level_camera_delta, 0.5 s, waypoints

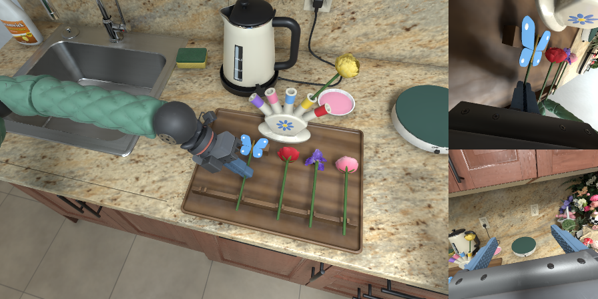R 419 278 95, 34 7 94, 94 -7 -34, 110. L 11 598 313, 68 71 -20, 68 -71 -18, 3. Camera 631, -6 84 54, 100 7 0

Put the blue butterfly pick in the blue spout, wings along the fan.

R500500500 L511440511527500494502
